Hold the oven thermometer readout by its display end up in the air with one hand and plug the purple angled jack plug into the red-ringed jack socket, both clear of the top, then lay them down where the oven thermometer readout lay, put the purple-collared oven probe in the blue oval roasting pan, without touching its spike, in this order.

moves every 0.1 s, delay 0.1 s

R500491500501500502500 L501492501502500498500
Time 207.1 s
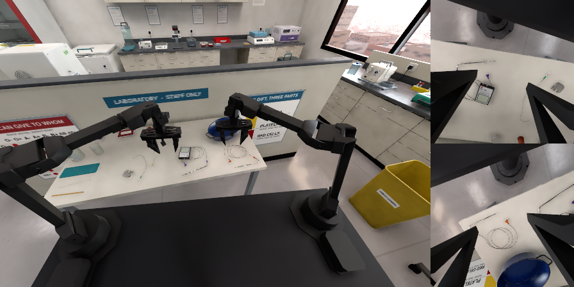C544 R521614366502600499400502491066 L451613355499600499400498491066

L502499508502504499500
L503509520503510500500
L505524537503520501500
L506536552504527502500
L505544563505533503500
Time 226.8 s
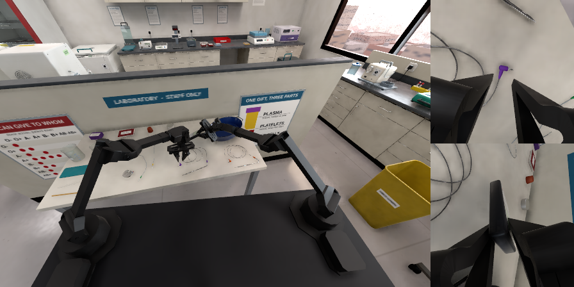C544 R473650426425553539448416516017 L450665383474596487419471448026

L495513503500501500500
L494514502
L496509503
hold
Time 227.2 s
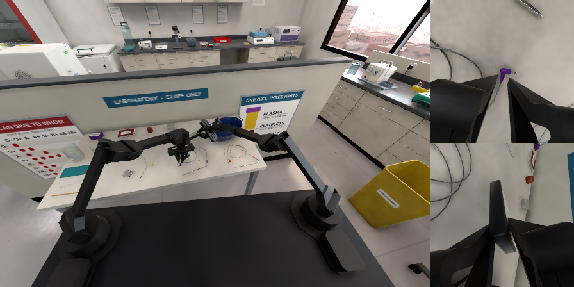C544 R473650426425553539448416516017 L449670384474596487419471449015

hold
L499496503
L499496503
L500497502501501499500
L501498501
L501500501
L502501500500502499500
hold
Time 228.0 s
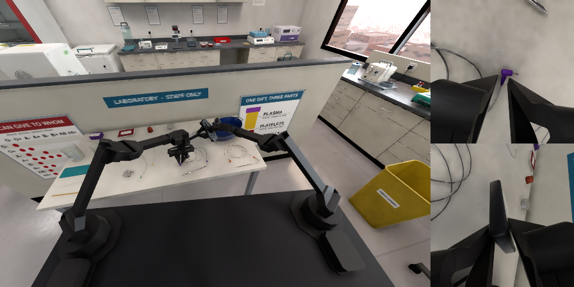C544 R473650426425553539448416516017 L449671384474596487419471449014

hold
L502501500500501499486
hold
hold
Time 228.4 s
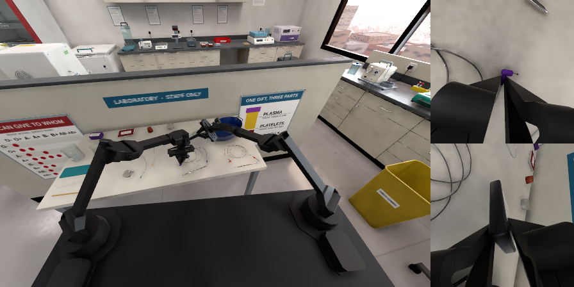C544 R473650426425553539448416516017 L449672384474596487418471450004

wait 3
R493456502505500506500 L497481500501497498500
R489453498506499506500 L492464501501492496500
R486450495506498505500 L487455503501479492500
R484449492 L485451508501466487500
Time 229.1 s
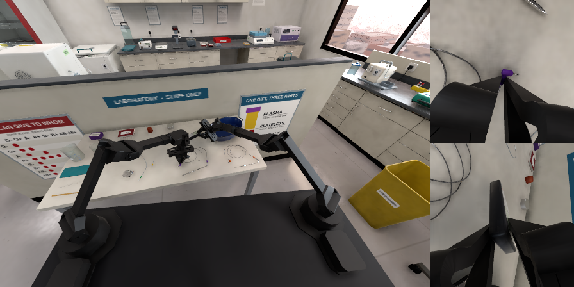C544 R473650426425553539448416516017 L449672383474596486419471450004

R483448490506497505500 L483460511500456484500
R484448489506497504500 L484470510497452483500
R485448489506497504500 L486475509495451484500
R486448489 L490476507494451485500
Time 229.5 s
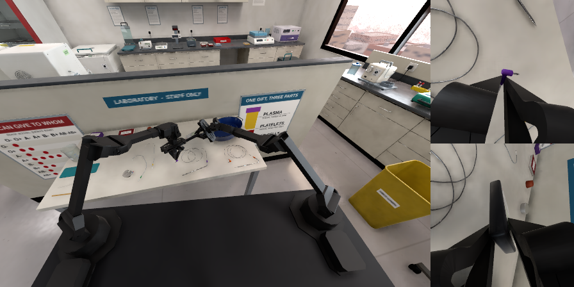C544 R470649424425554538447416514017 L444663384490597477438476425004

R485449489506497505500 L491476507492451486500
R485450488506498505500 L491476508491452487500
R485452488506498504500 L491477509490452487500
R486451488506498504500 L492478509489452487500
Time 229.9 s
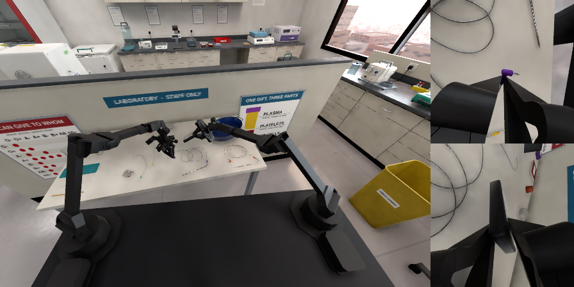C544 R467646419425555536445417512017 L440661385521593469488471405004

R486451488506497504500 L494480510488452487500
R486451488 L497481511487452487500
R485450489506498505500 L498483511486452488500
R485449489506498505500 L498483512486452489500
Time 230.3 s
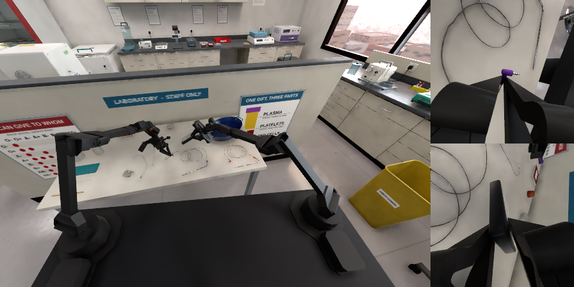C544 R464645415425556535443418509017 L437659386546584472532455417004

R485448489506498505500 L497484512485453489500
R485448488506498505500 L497484513484453489500
R486448489506498505500 L496484513482453488500
R486448490507498505500 L497484513482454489500
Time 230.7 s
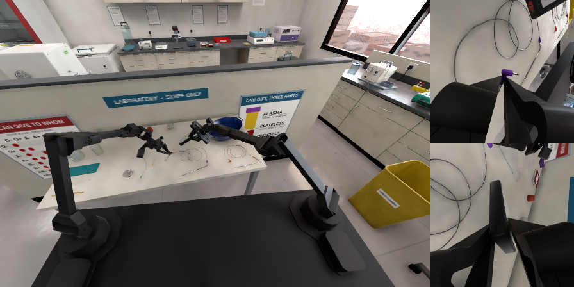C544 R461644411426557534441419508017 L436659389565575485562437453004

R486449490 L500485513483458489500
R487449490 L505486513485463490500
R489450491506499506500 L512491514488472492500
R490450493 L517495515492481494500
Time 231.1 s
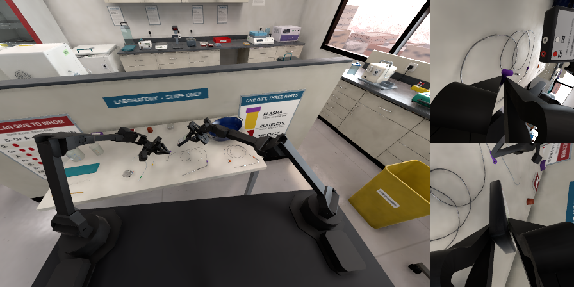C544 R459642408426558534440420505017 L436659391575566502566425499004

R493452497505499506500 L517495512496489496500
R494454499
hold
hold
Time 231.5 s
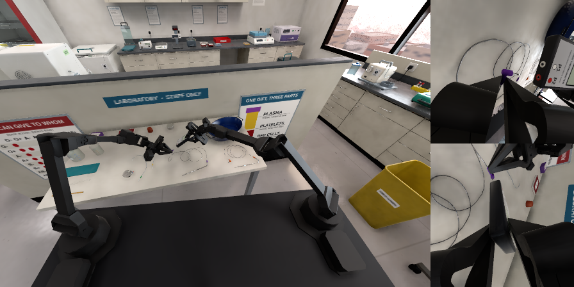C544 R458641406426558534440420504017 L439660393576564509562423516004

L505481509503499500500
L508471511504499502500
L511466512
L514464511506500502500
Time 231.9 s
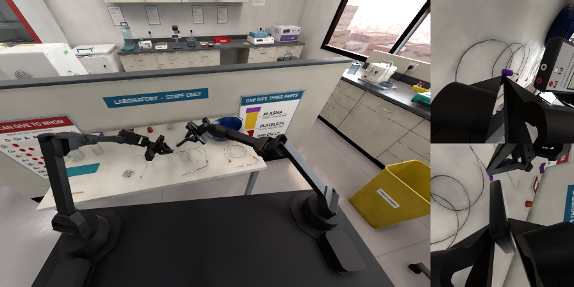C544 R457641406426558534440420504017 L440660394576565509562424519004

L512469510
L508475508505500500500
hold
hold
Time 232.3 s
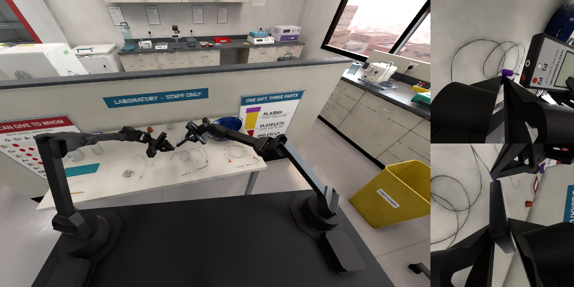C544 R457641406426558534440420504017 L443656395574567510564426518004

L503479506
L503478506505500499500
L503477506
hold
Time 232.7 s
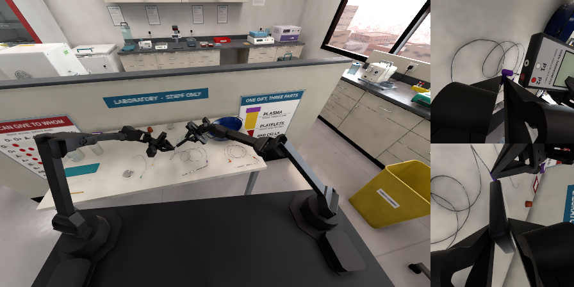C544 R457640406426558534440420504017 L443655395574567510565426518004

L503478506505500499500
hold
hold
hold
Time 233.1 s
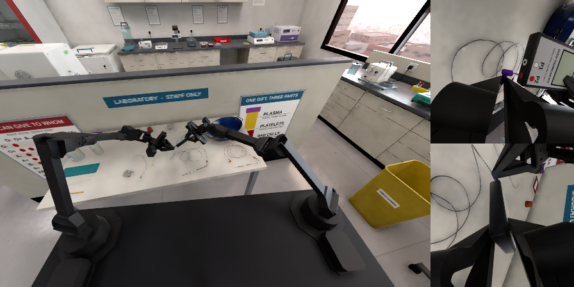C544 R457640406426558534440420504017 L442654395573567510565426518004

L505479506505500499500
L506478506
L507478507
L507477507
L506478507
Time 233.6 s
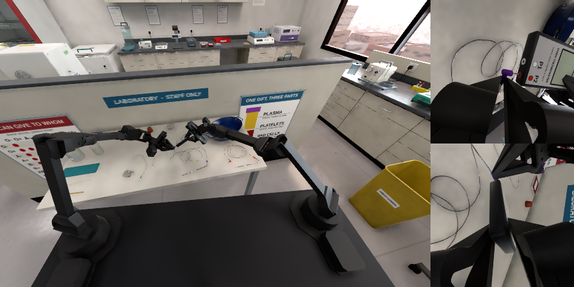C544 R457640406426558534440420504017 L443654395573567510565426518004

L505479507505500499500
hold
hold
R493460496504499506500 L508477506
R489462490503498506500 L511475506505501498500
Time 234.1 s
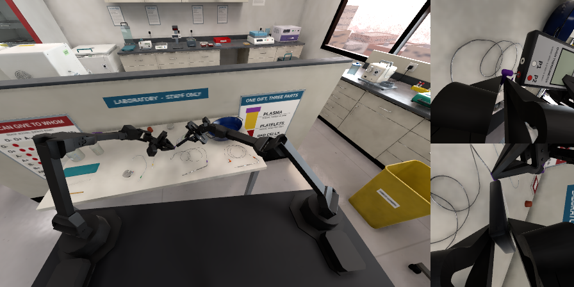C544 R457640406426558534440420504017 L443654396573568510566427517004

R485464482503497506500 L517471506506502497500
R481466474502495505500 L522468505506503496500
R478468469 L525467504
R477470465501494505500 L527468502506503495500
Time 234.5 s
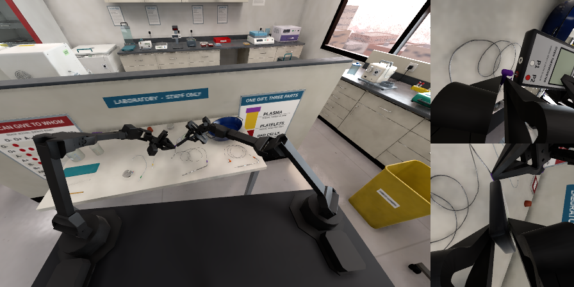C544 R457640407426557535440420503017 L444653396573568510566427517004

R476471464 L525470501
hold
hold
R473475456501492504500 L527474499506505496500
R470478449500491504500 L529477498506507495500
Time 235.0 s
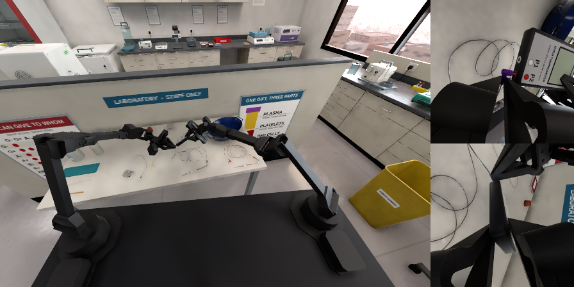C544 R458639407426557535440420503017 L445652396573567510565426517004

R467481442500490503500 L532476497507508495500
R464485436499489503500 L534475497507509495500
R463486435
R463485435
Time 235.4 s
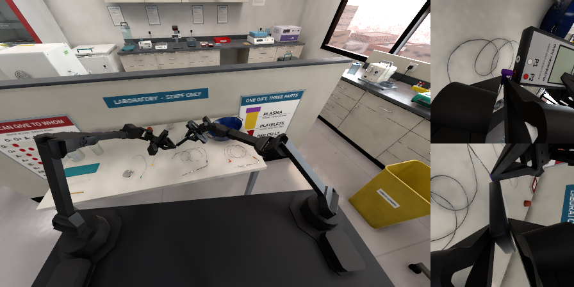C544 R458639407426557535440420503017 L445652396574567509566426515004

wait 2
R474476457501493504500 L520482501505503497500
R484469476502496505500 L510488504504501498500
R493464493503499506500 L500493506503499500500
R500460506504501506500 L492497508502498501500
R501460509504502507500 L490498508
R500460508 L491497507
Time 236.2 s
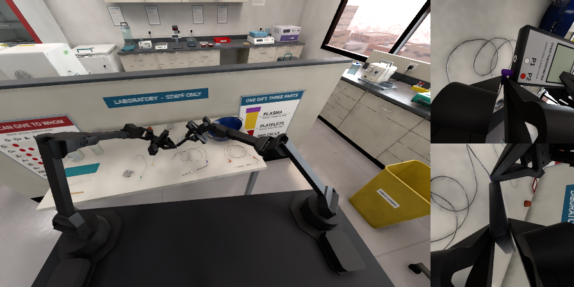C544 R458639406426557535440420503017 L446652396574567509566426513004

R493463496503499506500 L497493506502499500500
R486467484502497505500 L505489505503500499500
R481470474502496505500 L511485503503501498500
R478471470502495505500 L514483502503501497500
R483467480502497505500 L507486504503500498500
R490464492503499506500 L500489506502499499500
R491464495 L498490507
hold
